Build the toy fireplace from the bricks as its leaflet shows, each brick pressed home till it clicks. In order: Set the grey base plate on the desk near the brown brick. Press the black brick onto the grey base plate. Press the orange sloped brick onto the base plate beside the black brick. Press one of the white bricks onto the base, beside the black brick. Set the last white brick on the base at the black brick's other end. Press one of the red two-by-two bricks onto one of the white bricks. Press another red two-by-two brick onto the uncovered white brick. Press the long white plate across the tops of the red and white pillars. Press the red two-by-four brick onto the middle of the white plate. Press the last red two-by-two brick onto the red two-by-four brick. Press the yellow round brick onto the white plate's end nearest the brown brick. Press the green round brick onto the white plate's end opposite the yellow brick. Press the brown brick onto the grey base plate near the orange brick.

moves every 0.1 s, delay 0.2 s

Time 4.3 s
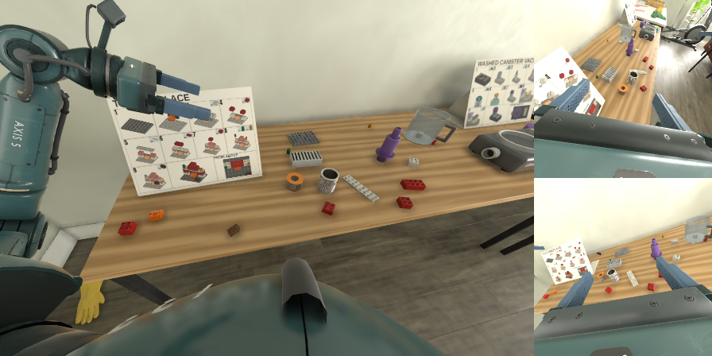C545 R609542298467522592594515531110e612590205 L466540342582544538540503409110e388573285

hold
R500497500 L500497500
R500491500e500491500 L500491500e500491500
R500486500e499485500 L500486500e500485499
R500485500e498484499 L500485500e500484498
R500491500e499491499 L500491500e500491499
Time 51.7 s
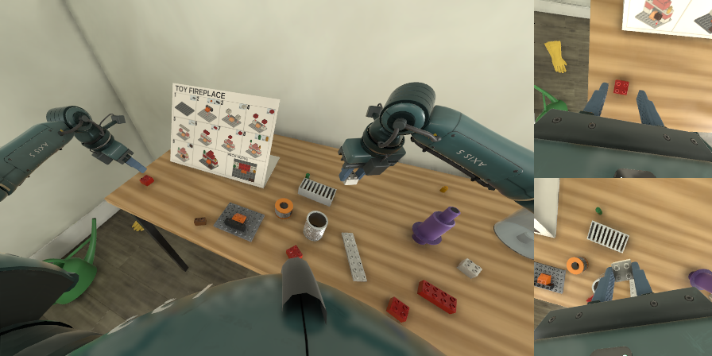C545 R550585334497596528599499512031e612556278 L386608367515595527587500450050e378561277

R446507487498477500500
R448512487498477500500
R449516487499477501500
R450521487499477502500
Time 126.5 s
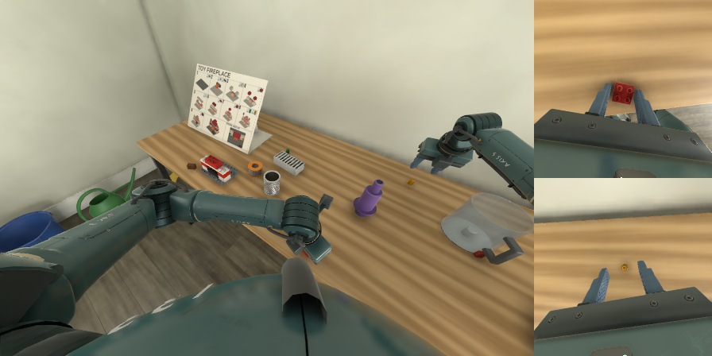C545 R633607367517592535589501454051e615560273 L527624304525595517557500418036e440580307

hold
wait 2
L500492500
L498483502
L487476513500498500500
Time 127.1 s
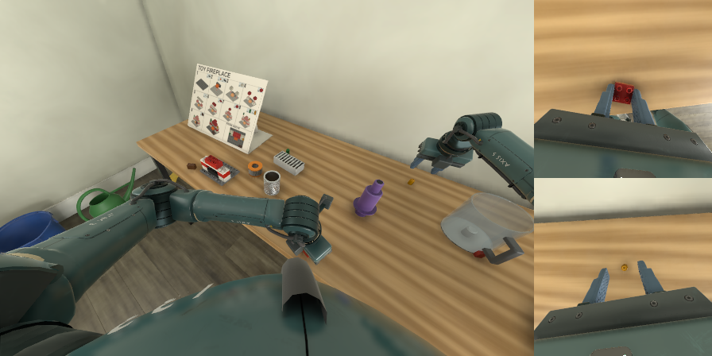C545 R633607367517592535589501454051e615560273 L527624304525595517557500418030e440580308

L473475526501496501500
L466477533501496501500
L464479535502496502500
L464482535502495503500
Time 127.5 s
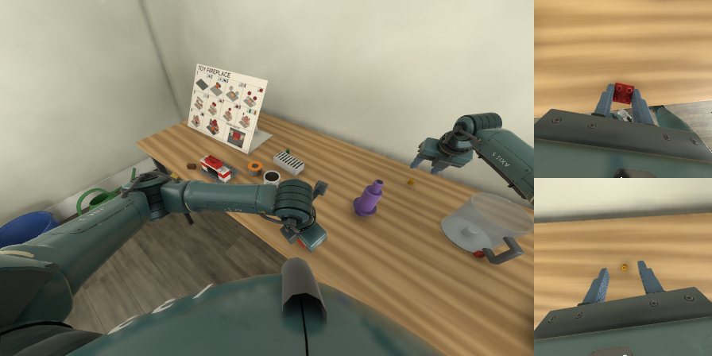C545 R633607367517592535589501454051e615560273 L520614311524595519560501420030e432574310

L463485536502495503500
L463488537503495503500
L462489537503495503500
L462490537503495503500
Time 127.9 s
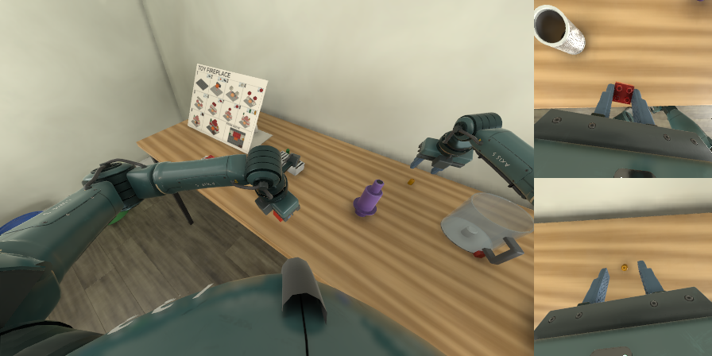C545 R633607367517592535589501454051e615560273 L506607324520595522564505423030e422569310

L463490537502495502500
L462490538502495502500
L462490537502495502500
L462490537501495501500
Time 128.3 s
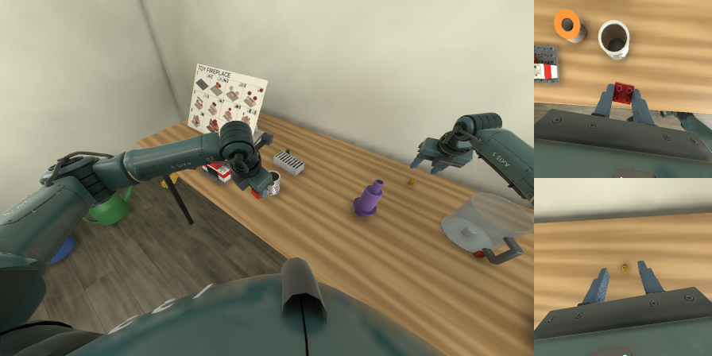C545 R633607367517592535589501454051e615560273 L490603339515595527569510428030e410564308

L462491537500496500500
L462493537500496499500
L462497537499496498500
L462501538498496497500
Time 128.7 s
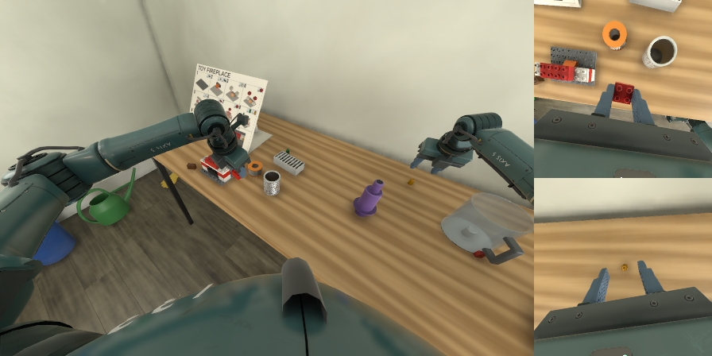C545 R633607367517592535589501454051e615560273 L474599355511595529574512433030e402559304

L462505537498496496500
L466509533498497495500
L471511528498497496500
L480509519498498497500
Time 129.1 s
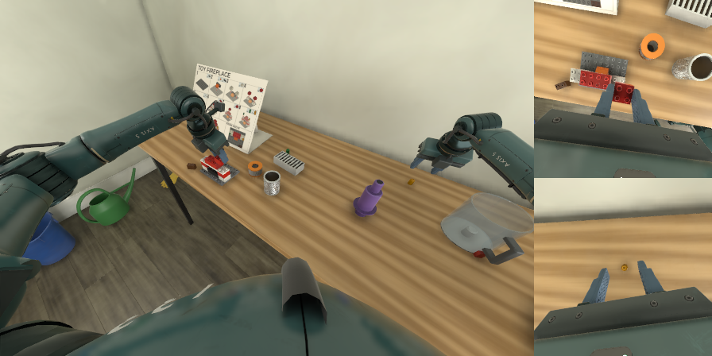C545 R633607367517592535589501454051e615560273 L457599370514595527578507437030e399558302

L489506511
L496506505
L499506501500500500500
hold
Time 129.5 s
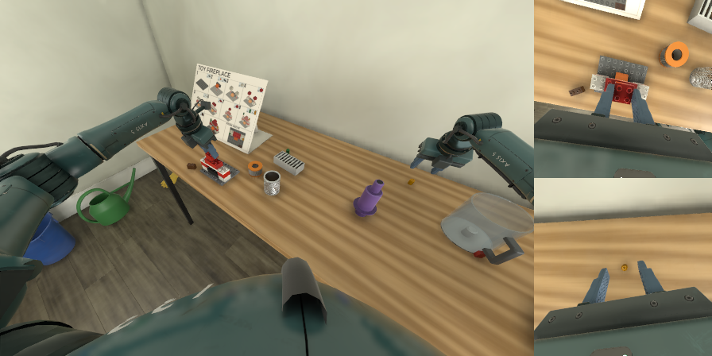C545 R633607367517592535589501454051e615560273 L448603379518595525579501439030e399559302

L500501500
hold
hold
hold
L501501500
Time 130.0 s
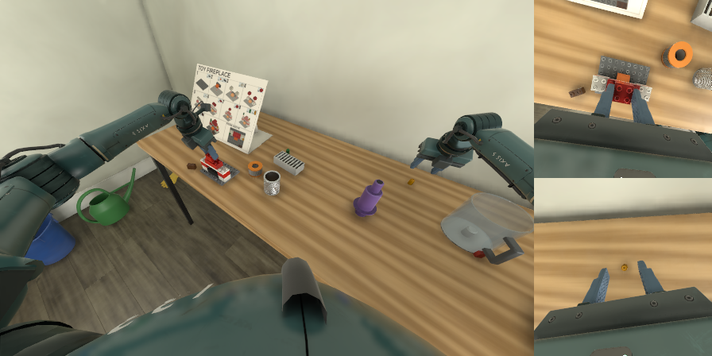C545 R633607367517592535589501454051e615560273 L448604379518595525579501439030e399559302

hold
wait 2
L500504499
L500508498
L500511499
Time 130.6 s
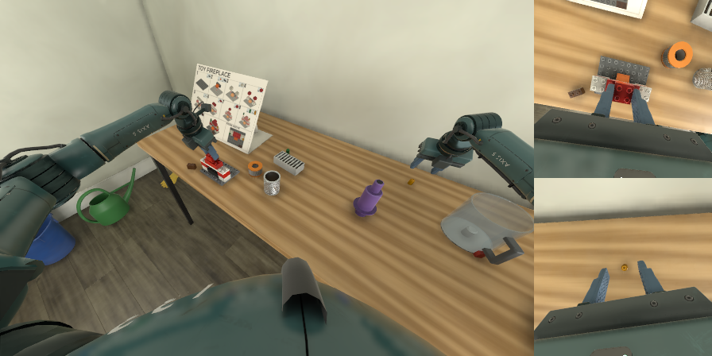C545 R633607367517592535589501454051e615560273 L448604379518595525579501439030e399559302

L500513500
L500513500
L500511500
L500507500
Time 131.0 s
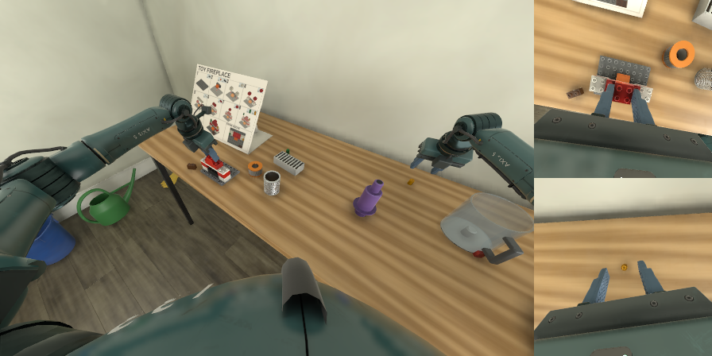C545 R633607368517592535589501454051e615560274 L448606379518595526580501439030e399560302

L500503500
L500502500
hold
hold
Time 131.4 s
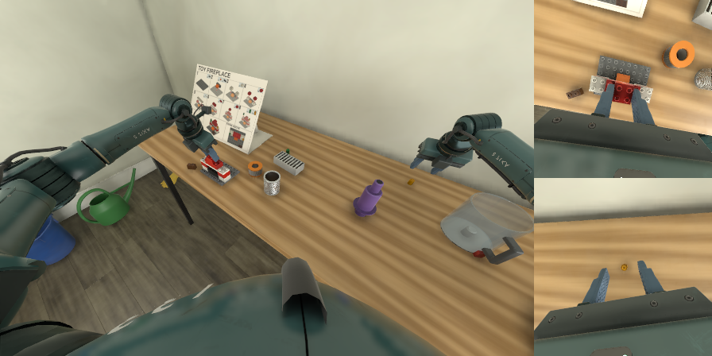C545 R633607367517592535589501454051e615560274 L448606379518595525580501439030e399560302

L500501500499500500520
L500500500
hold
hold
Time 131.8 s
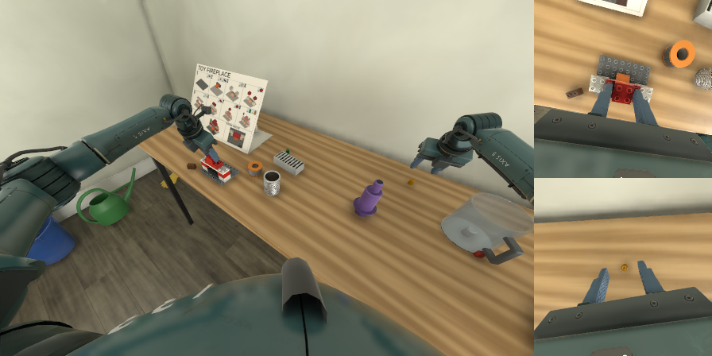C545 R633607367517592535589501454051e615560273 L448606379518595524580500439041e399560302

hold
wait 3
R500508500500500500483 L500489500
R499516500 L500479500
R499520500 L500474500
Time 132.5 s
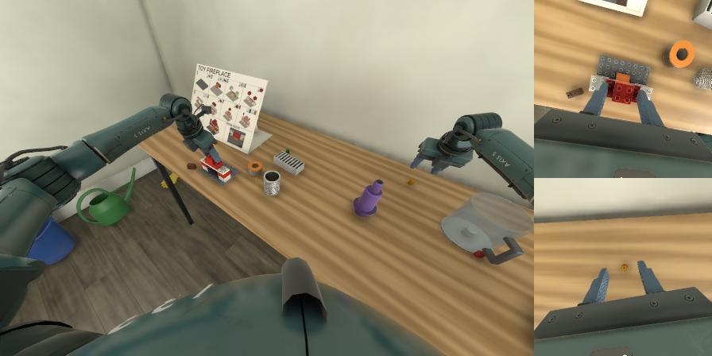C545 R633607367517592535589501454051e615560273 L448606379518595524580500439050e399560302

R499516501500500499500 L500478500
R499509501 L500486500
hold
hold
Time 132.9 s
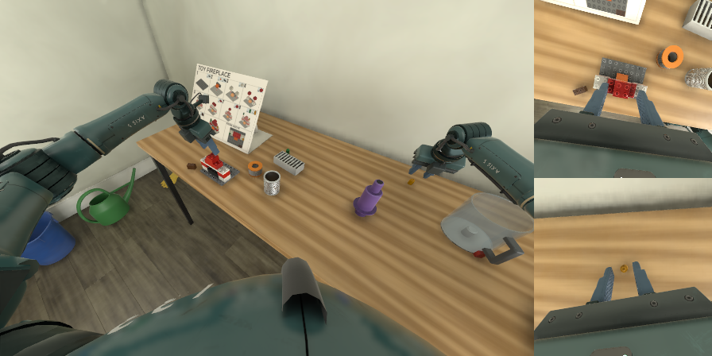C545 R632614368518592535589500455034e614562274 L448596379518595525580500439050e399556303

hold
R500505500
R500511500
R500515500
R500515500
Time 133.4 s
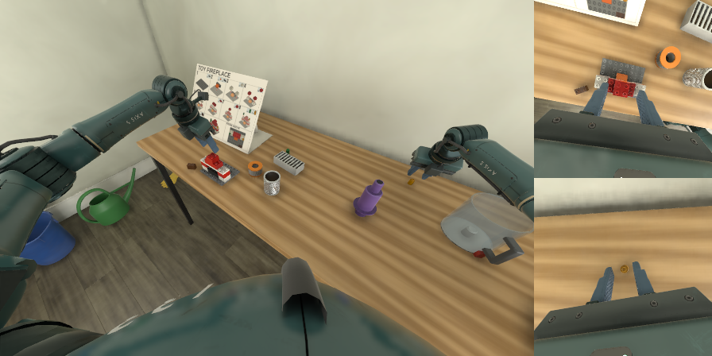C545 R632615368518592535589500454034e614563274 L448595379518595524580500439050e399556303

R500513500
R500510499
hold
R500501500
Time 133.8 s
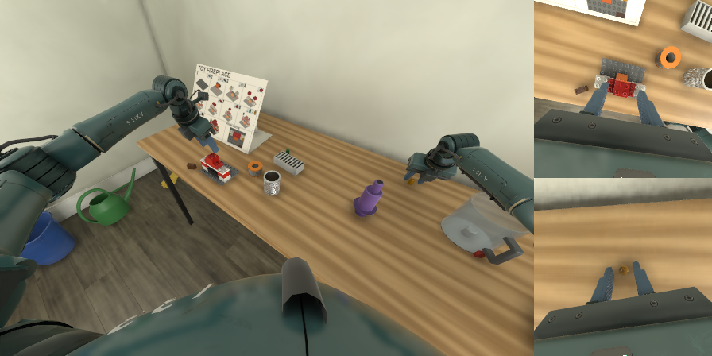C545 R632622368518592535589500454034e612565274 L448595379518595524580500439050e399556303

hold
hold
R500500500500500500466
hold
hold
